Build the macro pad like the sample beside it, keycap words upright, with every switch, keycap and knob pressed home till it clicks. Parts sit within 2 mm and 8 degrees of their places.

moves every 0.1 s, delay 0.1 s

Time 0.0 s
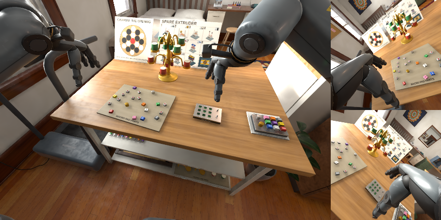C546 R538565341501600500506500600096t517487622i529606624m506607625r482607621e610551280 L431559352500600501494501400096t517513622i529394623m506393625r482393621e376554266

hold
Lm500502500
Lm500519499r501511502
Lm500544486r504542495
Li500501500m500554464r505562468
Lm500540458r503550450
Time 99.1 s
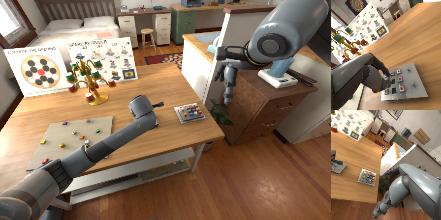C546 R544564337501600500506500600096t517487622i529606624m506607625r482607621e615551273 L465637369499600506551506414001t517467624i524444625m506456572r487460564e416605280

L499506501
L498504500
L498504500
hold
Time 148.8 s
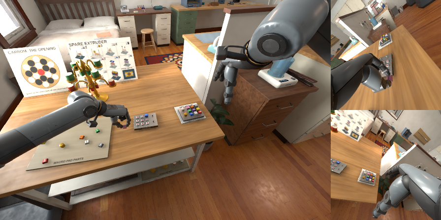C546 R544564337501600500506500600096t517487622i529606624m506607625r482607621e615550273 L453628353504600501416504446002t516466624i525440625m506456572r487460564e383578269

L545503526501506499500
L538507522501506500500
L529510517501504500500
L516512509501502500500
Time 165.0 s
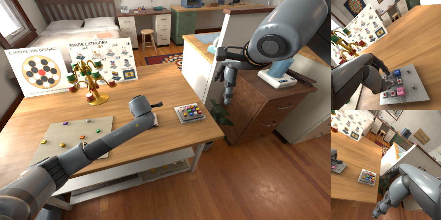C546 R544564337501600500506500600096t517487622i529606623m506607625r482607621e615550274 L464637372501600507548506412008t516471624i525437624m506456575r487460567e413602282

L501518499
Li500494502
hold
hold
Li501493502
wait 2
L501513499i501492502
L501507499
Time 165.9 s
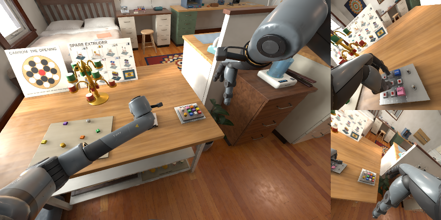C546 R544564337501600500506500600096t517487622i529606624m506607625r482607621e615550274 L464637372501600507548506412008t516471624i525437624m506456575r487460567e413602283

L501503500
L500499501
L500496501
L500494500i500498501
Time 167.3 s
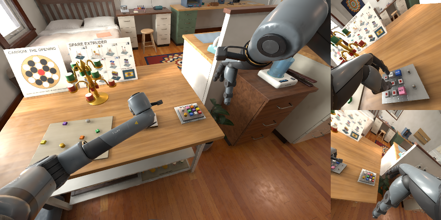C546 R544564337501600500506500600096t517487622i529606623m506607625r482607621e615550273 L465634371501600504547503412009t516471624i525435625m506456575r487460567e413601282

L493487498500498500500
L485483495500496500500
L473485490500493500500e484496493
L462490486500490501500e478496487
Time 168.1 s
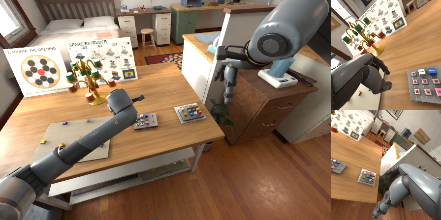C546 R544564337501600500506500600096t517487622i529606624m506607625r482607621e615550273 L439626362499600504567504425009t516471624i525435625m506456575r487460567e400600271

L456506485499488501500
L456508485500488501500e483496477
L457511485500489501500e484495477
L459514486500490501500e487497478
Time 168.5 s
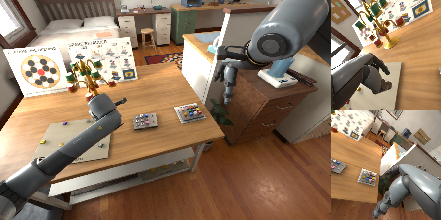C546 R544564337501600500506500600096t517487622i529606623m506607625r482607621e615550273 L419630355498600504579504438009t516471624i525435625m506456575r487460567e393599261

L468516489500491501500e492499482
L478517492500494501500
L490516496
L497513498500499500500
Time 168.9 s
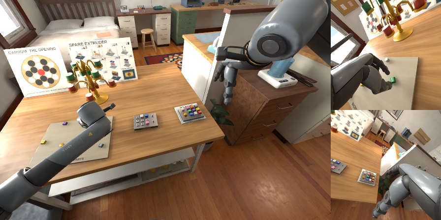C546 R544565337501600500506500600096t517487622i529606624m506607625r482607621e615550273 L409637351497600503584504446009t516471624i525435625m506456575r487460567e390599254

L500507500
hold
hold
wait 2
L499503502500501500500
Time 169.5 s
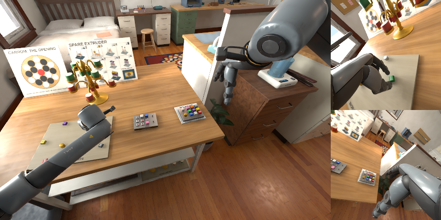C546 R544565337501600500506500600096t517487622i529606623m506607625r482607621e615550273 L409639351497600503584504446009t516471624i525435625m506456575r487460567e391599254

L497507503500502500500
L497509502
L498508501
L500505500
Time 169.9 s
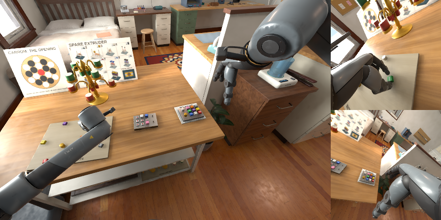C546 R544565337501600500506500600096t517487622i529606624m506607625r482607621e615550273 L408643352497600503583504444009t516471624i525435625m506456575r487460567e391599254

hold
Lt501500500
hold
Lt501498500i500502500
L500500500t501496500i500504500
L500499500t501495500
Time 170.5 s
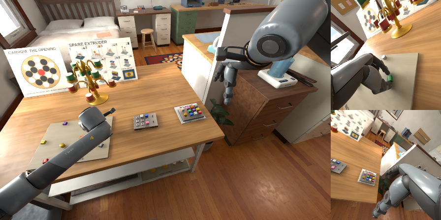C546 R544565337501600500506500600096t517487622i529606624m506607625r482607621e615550273 L408643352497600503583504444006t517470624i525437625m506456575r487460567e391600254

Lt500495500i499504500
Lt500498500
L500499500i500502499m500500499r500500499
Lm500500498r500500498
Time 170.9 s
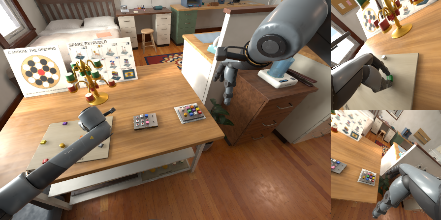C546 R544565337501600500506500600096t517487622i529606624m506607625r482607621e615550273 L408642352497600504583504445003t517467624i525439625m506456574r487460567e391599254

hold
L499499500i500501500r500500498
L500496500
L501493500500501500500t501498499i500502500m500500499
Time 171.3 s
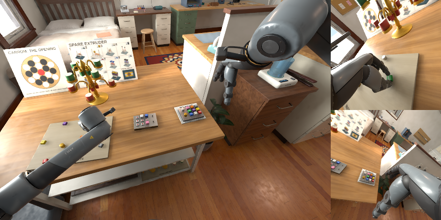C546 R544565337501600500506500600096t517487622i529606624m506607625r482607621e615550273 L408642352497600503583504445003t517467624i525439625m506456573r487460564e391599254

L503489501500503500500i500503499
L507486502500506500500
L512486504500511500500
L516488505500515500500i500502500
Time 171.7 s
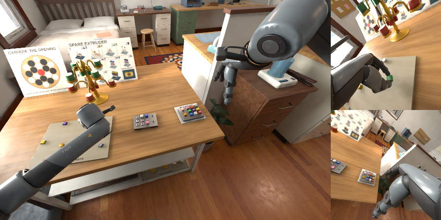C546 R544565337501600500506500600096t517487622i529606623m506607625r482607621e615550273 L411636353498600504577504437003t517468623i525440625m506456572r487460564e390598254

L518490505500517500500e492491502
L519492506500518500500
L519493506500519500500
L519494506500518499500
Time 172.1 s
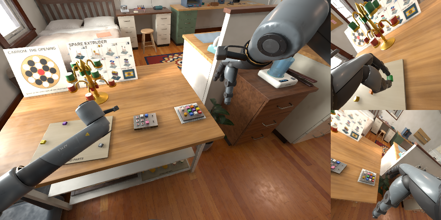C546 R544564337501600500506500600096t517487622i529606623m506607625r482607621e615550273 L419632356498600504557505418003t517467623i525439625m506456572r487460564e387594255

L519495506500518499500
L519496506500518499500
L519496506500518500500
L519496506500518500500
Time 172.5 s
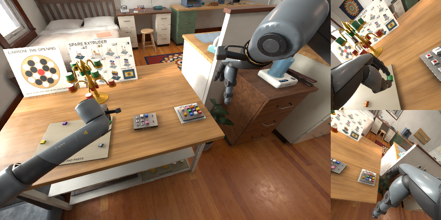C546 R544564337501600500506500600096t517487622i529606624m506607625r482607621e615550273 L428630358499600504533504406003t517467623i525439625m506456572r487460564e386592257

L520497505500518499500
L520497505500518499500
L519497506500519500500e497491508
L519498506500518500500e498491509
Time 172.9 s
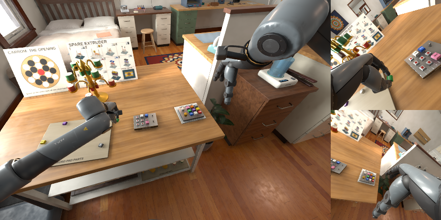C546 R544564337501600500506500600096t517487622i529606623m506607625r482607621e615550273 L436629361500600504505504400003t517467623i525439625m506456572r487460564e385589260

L519498506500518499500
L519498506500518499500
L519498506500518500500
L520498506500518500500
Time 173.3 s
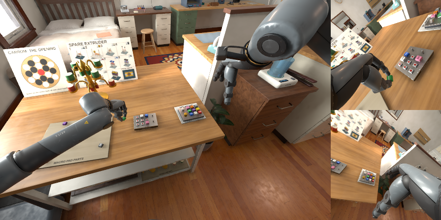C546 R544564337501600500506500600096t517487622i529606624m506607625r482607621e615550273 L445628364502600504477504403003t517467623i525439625m506456572r487460564e385586265

L519499506500518499500
L519500506500518499500
L519500506500518500500
L520500505500518500500
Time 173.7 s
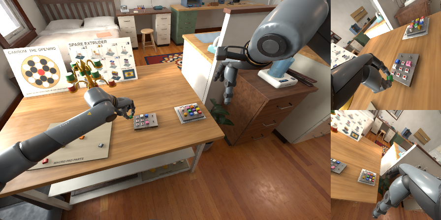C546 R544564337501600500506500600096t517487622i529606624m506607625r482607621e615550273 L454628366503600503452504413003t517467623i525439625m506456572r487460564e387584271

L520500505500519499500
L520500505500519499500
L519501506500518500500
L519502506500518500500
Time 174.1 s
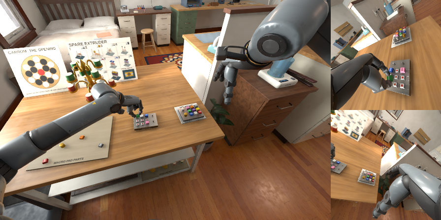C546 R544564337501600500506500600096t517487622i529606624m506607625r482607621e615550273 L462628369504600502429504430003t517467623i525439625m506456572r487460564e391583278

L520503506500518500500
L519505505500517500500
L516506504500515500500
L512509503500512500500
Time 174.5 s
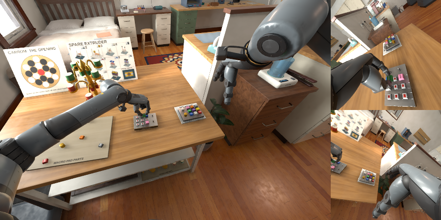C546 R544564337501600500506500600096t517487622i529606624m506607625r482607621e615550273 L470631371504600501413504450003t517467623i525439625m506456572r487460564e397583286

L507510502500506499500
L502510501
L500507499500500500500
hold
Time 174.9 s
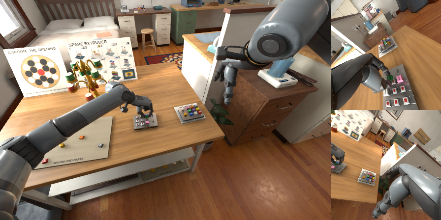C546 R544564337501600500506500600096t517487622i529606624m506607625r482607621e615550273 L472635372505600501411504455003t517467623i525439625m506456572r487460564e400584287

hold
hold
hold
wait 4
L498503500501500498500
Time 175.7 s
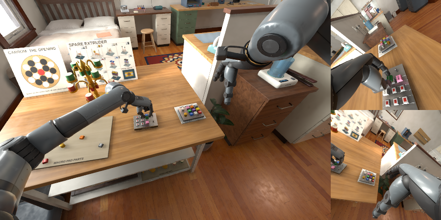C546 R544564337501600500506500600096t517487622i529606623m506607625r482607621e615550273 L472635372504600501411504455003t517467623i525439625m506456572r487460564e400584287

L497506500503500497500
L498507499
L500506499501500499500
hold
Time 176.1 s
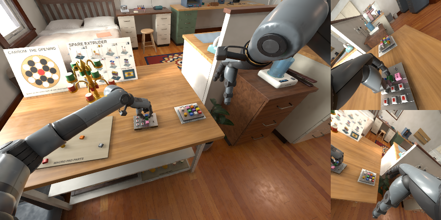C546 R544564337501600500506500600096t517487622i529606624m506607625r482607621e615550273 L472637372507600504411508455003t517467623i525439625m506456572r487460564e399586285

L500501500
hold
L500500500
hold
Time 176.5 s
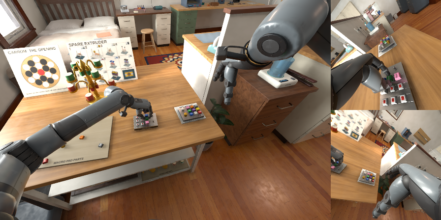C546 R544564337501600500506500600096t517487622i529606623m506607625r482607621e615550273 L472638372508600504411508455003t517467623i525439625m506456572r487460564e399586285

hold
hold
Lt500499500i500501500
Lt500499500i500501500
Lt500501500i500499500
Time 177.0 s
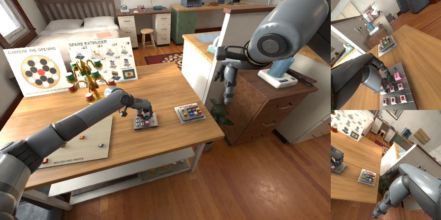C546 R544564337501600500506500600096t517487622i529606624m506607625r482607621e615550273 L472638372508600504411508455003t517468623i525439625m506456572r487460564e399586285

Lt500502500i500498500
L500497500t500503500i500497500
L499494500i500497500
L497493500499500501500m500500501r500500501
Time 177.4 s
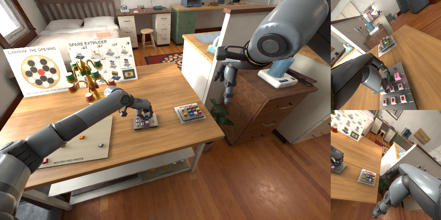C546 R544564337501600500506500600096t517487622i529606623m506607625r482607621e615550273 L472637372508600504411509455007t517470624i525437625m506456572r487460564e399586285

L494494499498500501500t500501500m500500502r500500502
L491496498497500502500m500500502r500500502
L490500497496501503500m500500502
L493506498r500500501
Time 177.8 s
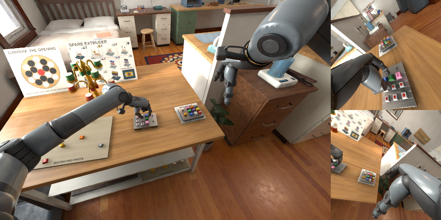C546 R544564337501600500506500600096t517487622i529606624m506607625r482607621e615550273 L469635371505600501411505455009t517471624i525435625m506456574r487460566e398584286

L497512499499500501500
L500514499
L499518499
L498519499i500499500
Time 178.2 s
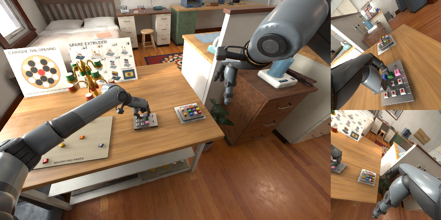C546 R544564337501600500506500600096t517487622i529606623m506607625r482607621e615550274 L468636372505600500411504455008t517471624i525437624m506456575r487460566e399585287

Li500497501
hold
L496517498i500495502
hold
Li500494502
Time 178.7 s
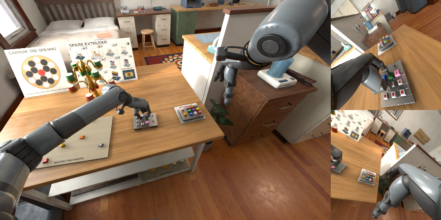C546 R544564337501600500506500600096t517487622i529606624m506607625r482607621e615550274 L468637372506600500411505455007t517471624i525438624m506456575r487460566e399585287

Li500493503
hold
L496516498i501493503
L496512498i501492503
L497508499
L499504499i501493502
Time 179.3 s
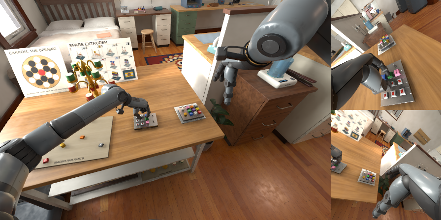C546 R544564337501600500506500600096t517487622i529606624m506607625r482607621e615550274 L468636371505600500411505455009t517471624i525436626m506456575r487460566e398584286

L499500499
L500497500i500495500
L501495500
L501495500i500503499
